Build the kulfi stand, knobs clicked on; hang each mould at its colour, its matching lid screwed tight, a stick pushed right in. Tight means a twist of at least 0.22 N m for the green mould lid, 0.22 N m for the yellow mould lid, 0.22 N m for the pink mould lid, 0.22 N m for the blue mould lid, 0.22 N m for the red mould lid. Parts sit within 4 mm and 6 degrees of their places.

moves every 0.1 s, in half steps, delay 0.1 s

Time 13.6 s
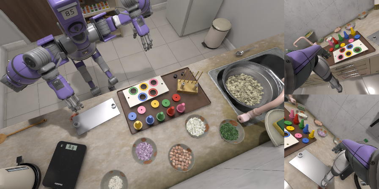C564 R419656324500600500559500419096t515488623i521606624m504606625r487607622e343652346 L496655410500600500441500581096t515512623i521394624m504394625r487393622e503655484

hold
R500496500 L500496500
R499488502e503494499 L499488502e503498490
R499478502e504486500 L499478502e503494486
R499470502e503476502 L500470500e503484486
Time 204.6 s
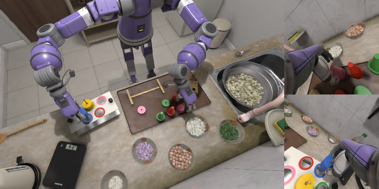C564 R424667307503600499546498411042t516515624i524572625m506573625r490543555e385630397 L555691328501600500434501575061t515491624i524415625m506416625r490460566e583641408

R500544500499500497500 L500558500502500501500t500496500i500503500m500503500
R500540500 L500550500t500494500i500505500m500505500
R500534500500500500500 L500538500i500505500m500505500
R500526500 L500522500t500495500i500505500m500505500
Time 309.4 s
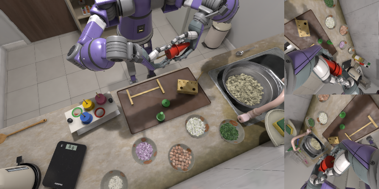C564 R525614353587500550508598484042t514516624i524573625m505574625r490542557e427631365 L533614356413510452475406525063t515492624i523414625m506413625r490458561e609626432

R490500494 L509500505t500499500m500502500r500501504
R477500487 L519500511500502500500
R465500480 L531500518
R450506474494498499500 L537508516498504496500
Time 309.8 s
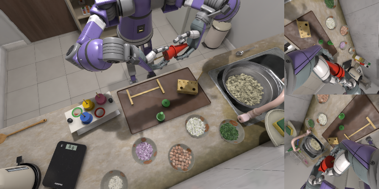C564 R522614351587500550509598484042t514516624i524573625m505574625r490543556e426631365 L536614358413510452475406525061t515491624i524416625m506415625r490460566e610626434

R436514468484498500500e458498517 L535522507494508490500
R426522464470496499500e448500523 L521538487489514482500
R420534463457494498500 L505556468484520472500
R415544463447492500500 L489572450480526463500
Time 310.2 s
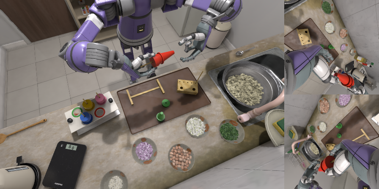C564 R507618344586508551510594469042t514516624i524573625m505574625r490543556e417631369 L542620358411516459468411533061t515491624i524416625m506415625r490460566e612629439

R412546464440490505500 L479576440479532456500
R411548465437486510500 L474582437479534451500
R415548467436482514500 L472580436480536450500
R417548468438480520500 L474578437482536446500
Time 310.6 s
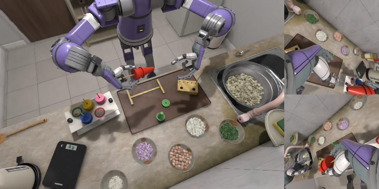C564 R488630336580534549511572432042t514516624i524573625m505574625r490543556e404633377 L538638346412541476453431555061t515491624i524416625m506415625r490460566e607633430

R417548468439480522500 L473576438482536443500
R418546469440478528500 L473572443483538444500
R422544471445474531500 L474568446485538445500
R425546471449472537500 L474568446486538444500
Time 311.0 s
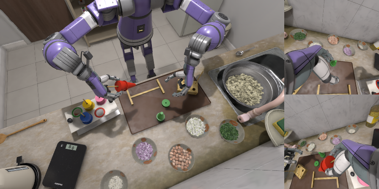C564 R470641329563568537514538408042t514516624i524573625m505574625r490543556e394633385 L533655334431572492450459576061t515491624i524416625m506415625r490460566e597633418

R426546472452472539500 L473564447486538444500
R430542474454472540500 L472562452488538445500
R430544474456470544500 L472562452489538443500
R437542478462470545500 L474558457491536447500
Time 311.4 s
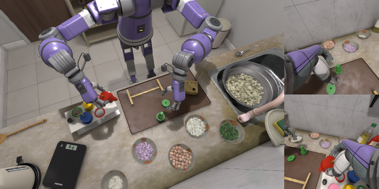C564 R453652322533593519527510404042t514516624i524573625m505574625r490543556e388631392 L528670323465594501464486592061t515491624i524416625m506415625r490460566e584631407

R445536480467474541500 L476552461492532454500
R458528485476480530500 L483538469493524464500
R471520490485486522500 L488526481496516475500
R484510496493492512500 L493514492496508486500
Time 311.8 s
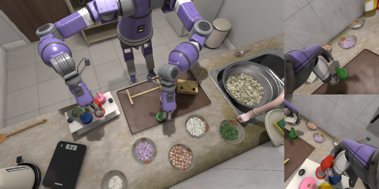C564 R441659317505600501543499410042t514516624i524573625m505574625r490543556e385629396 L525680316496600501482499598061t515491624i524416625m506415625r490460566e571631400

R495504497497498505500 L498506496
R500500500
R502500501500500500500 L500500500500500500500
hold
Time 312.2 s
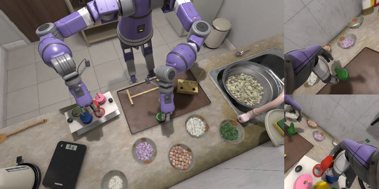C564 R439660317500600499545499411042t514516624i524573625m505574625r490543556e385629397 L525682315500600499485501599061t515491624i524416625m506415625r490460566e569631399

hold
R500504500 L500506500
R502510501 L500516500
R502520501497500501500 L500530500
R503528499 L498540499
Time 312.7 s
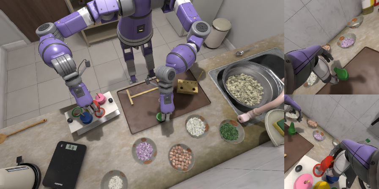C564 R439661317501600499545499411042t514516624i524573625m505574625r490543556e385629397 L525683315500600499485501599061t515491624i524416625m506415625r490460566e569632399

R503538499497500501500 L498552499
R502546501499500502500 L497562501502500501500
R502546501499500502500 L500560500
R502544501 L500556500t500497500i500503500m500503500
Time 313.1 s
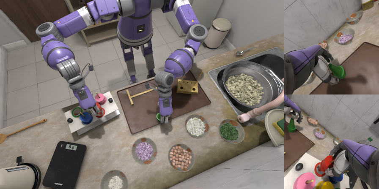C564 R440669316499600497545498411042t514516624i524573625m505574625r490543556e384630399 L524694315500600500485500599061t515491624i524416625m506415625r490460566e567637399

R500540500 L500548500t500495500i500505500m500505500
R498536499 L498540499t500495500i500505500m500505500
R500526500 L497522501t500495500i500505500m500505500
R500518500t501525495i498487498m501489497 L500506500t500496500i500505500m500505500
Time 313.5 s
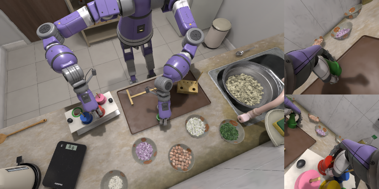C564 R440678316499600497545498411042t514516624i524573625m505574625r490543556e384631399 L524705315500600500485500599052t515487624i524420625m506420625r490460566e564642399

R500510500t500508499i499496499m500496499 Lt500496500i500505500m500505500
Rt500499500i500501500m500501500 Lt500496500i500505500m500505500
Rt500499500 Lt500496500i500505500m500505500
Rt500499500i500502500m500502500 Lt500496500i500505500m500505500
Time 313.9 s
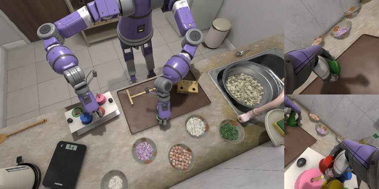C564 R440680316499600497545498411044t514515624i523575625m505575625r490543556e384632399 L524706315500600500485500599042t515482624i524426625m506426625r490460566e564643400

Rt500498500i500502500m500502500 Lt500501500i500500499m500505500
Rt500495500i500505500m500506500r500499502 Lt501489499i499505499m500504499r500500499
Rt501494500i500508500m500508500r500499505 Lt502477495i499510498m500509497r500500497
Rt501496500r500497506 Lt502475494i499511498m500509496
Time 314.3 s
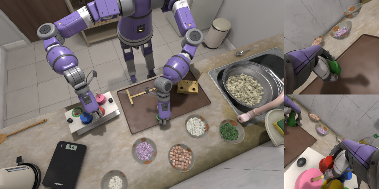C564 R440681316499600497545498411051t514512624i523578625m505578625r490543556e384632399 L524706315500600500485500599039t515482624i524428625m506429626r490460566e564643400

Rt501499500m501503500r500498506 Lt501479495r500500497
Rr500499505 Lt501478495i498513497m499512496r500500497
Li498514497
Rr500500502 Lt502477494m500513496r500500497
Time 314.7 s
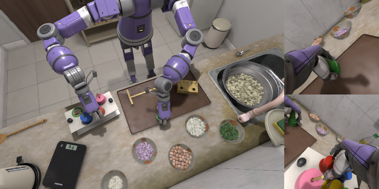C564 R440681316499600497545498411060t515509624i523584625m506584625r490540564e384632399 L524706315500600500485500599034t515478624i524429625m506429625r490460562e564643400

hold
Rr500500501 Lt502476494r500499497
Lt502475493
Lt502474493i499514496m499513495r500499498
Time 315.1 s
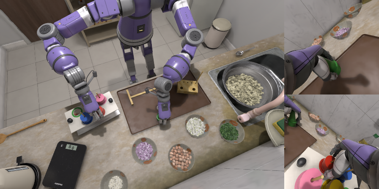C564 R440681316499600497545498411060t515509624i523584625m506584625r490540566e384632399 L524706315500600500485500599034t515479624i524429625m506430625r490459558e564643400

Lr500499499
Lt502473492i498515496
Lt503472492m500514495r500499499
R500492500 L500492500
R500482500 L500482500t503471491i498515496
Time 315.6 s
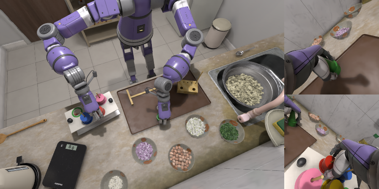C564 R440681316499600497545498411060t515509624i523584625m506584625r490540566e384632399 L524706315500600500485500599034t515478624i524430625m506430625r490458556e564643400

R499468502 L501468503501498503500m500515494
R502456501 L503456506503494506500t503470491i498516496
R506448501e499484497 L507446511505484515500
R516448504499500497500t500498500i500502500m500502500e505490491 L513440517508474526500
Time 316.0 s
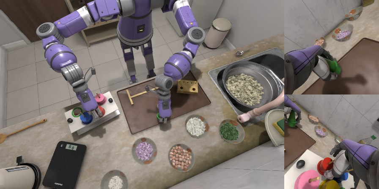C564 R440674317499600497545498411060t515509624i523584625m506584625r490540566e384630399 L524699315497600501483499598033t515478624i524430625m507430625r490457556e567640399

R533464507500500496500e505500491 L518440524513466537500
R553488512500498493500e512512484 L521442528514460545500
R575512518500498493500e516522479 L522448534517456547500
R589528521499498490500 L522444534519456548500
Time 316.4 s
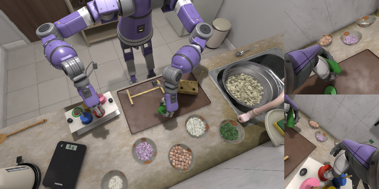C564 R447667318503600497545496411063t515507624i523586625m506586625r490540566e385630397 L527687320471596505461484591033t515478624i524430625m507430625r490457556e576637403

R599536524499496490500 L523444536521456549500
R597540523499494490500 L522450538522456547500
R600540523498492492500 L524442539523456548500
R600538523499490495500 L523442541523458548500
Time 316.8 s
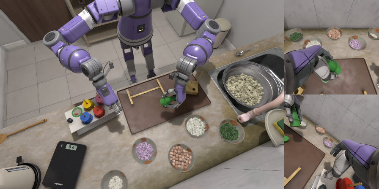C564 R467674323509599496547492412064t515507624i523586625m506586625r490540566e391638391 L530674328438579502445455570033t515478624i524430625m507430625r490457556e586636409

R602538524499486497500 L522440542526458547500
R600538523498484499500 L520440541529458546500
R600538523499482502500 L521436544530458547500
R602538524499480502500e571538465 L520434546531460546500
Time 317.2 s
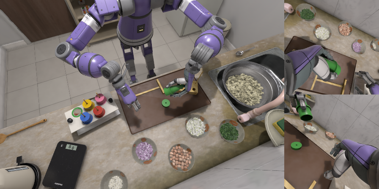C564 R489682328512599496555490417064t515507624i523586625m506586625r490540566e403649383 L534660337416553490448425541033t515478624i524430625m507430625r490457556e595637416

R600538523500478504500e574530467 L522434547534464545500
R598538522500476507500e580528470 L521430549536466546500
R603538522499472509500e588524472 L521424551539466545500
R600538523501470510500 L522422554541468544500
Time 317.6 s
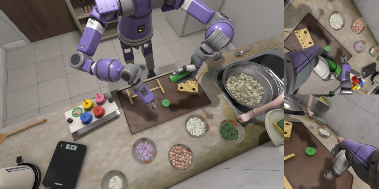C564 R511690333509600498568492427064t515507624i523586625m506586625r490540566e419656376 L538644346407527474471405507033t515478624i524430625m507430625r490457556e602636424

R589532521499474509500 L522416554543472541500
R572528518499478509500 L520416553543476538500
R551520511500484507500 L518420549540480535500t504470490
R533512507501490503500 L516430544537484528500
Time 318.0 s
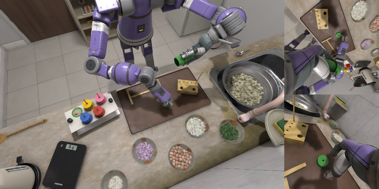C564 R530698337502600499582498443064t515507624i523586625m506586625r490540566e437659371 L543626358409509459503404473033t515478624i524430625m507430625r490457556e608633432

R516506504 L513450530526490519500
R504500500500498500500 L506470517515496511500
L502486508508498507500
hold
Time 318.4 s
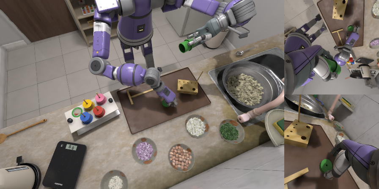C564 R535700338500600500585500447064t515507624i523586625m506586625r490540566e442660371 L546614365412505452520413455033t516478624i524430625m507430625r490457556e610630435

hold
hold
R498506499 L498500499
R498516499
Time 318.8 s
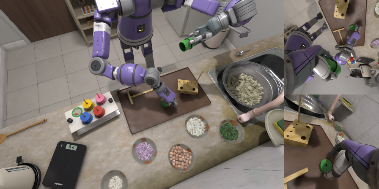C564 R535699338500600500585500447064t515507624i523586625m506586625r490540566e442659371 L546614365413504452521414454033t516478624i524429625m507430625r490457556e610630435

R498524499
R500530500t500503500i500497500m500497500
R499534502t500505500i500495500m500495500
R499534502t500505500i500495500m500495500
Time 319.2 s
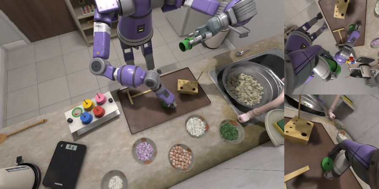C564 R534705338500600500585500447061t515508624i523585625m506585625r490540566e442661372 L546614365413504452521414454033t516478624i524429625m507430625r490457556e610630435

R498522499t500505500i500495500m500495500
Rt500504500i500495500m500495500
Rt500504500i500495500m500495500
R500500500t500504500i500495500m500495500
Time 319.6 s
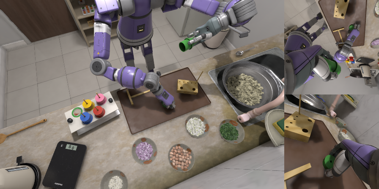C564 R534709338500600500585500447049t515514624i523578625m506578625r490540566e442663373 L546614365413504452521414454033t516478624i524429625m507430625r490457556e610630435

Rt500499500i500495500m500495500
Rt500505500i500498500m500498500
Rt501518497i499493499m500494498r500500498
Rt502531493i499489497m500489496r500500497
Rt502532491i499486496m499486495r500500497
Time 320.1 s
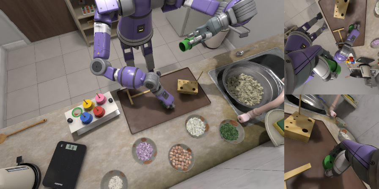C564 R534709338500600500585500447045t515515625i524575626m506575625r490540566e442663373 L546614365412504452521414454033t516478624i524429625m507430625r490457556e610630435

Rt502532491i499483496m499484495r500500497 Lt502471491i497517495
Rr500500497
Rr500500497
Rr500500497
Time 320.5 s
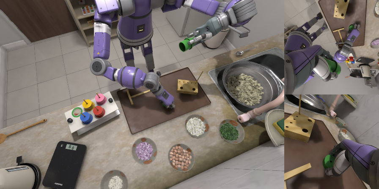C564 R534709338500600500585500447042t515518624i524575625m506575625r490540562e442663373 L546614365412504452521414454033t516478624i524430625m507430625r490457556e610630435

R500494500 L500500500502500501500
R500484500r500501497 L498500499507500504500
R498468499502502497500 L495500497514500508500
R496454500504502493500 L493500496519500511500
